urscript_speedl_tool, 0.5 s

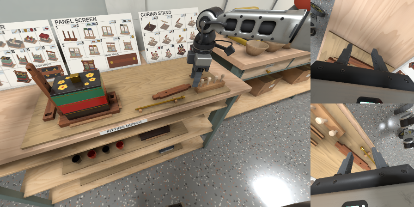R 159 314 437, 0 100 0, -8 0 -100, 50. L -567 314 303, 0 100 0, -65 0 76, 52. Base. Head -10 46. Camera 447, 0 72 69, 100 0 0

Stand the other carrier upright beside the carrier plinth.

speedl(in_tool([0.000, 0.000, 0.000, 0.00, 0.00, 0.00]), a=5) # right
rq_move(140) # right
speedl(in_tool([0.002, -0.001, 0.000, 0.00, 0.00, 0.00]), a=5) # left
rq_move(135) # left
set_base([-0.001, 0.000, 0.493])
set_head([0.00, 0.00])
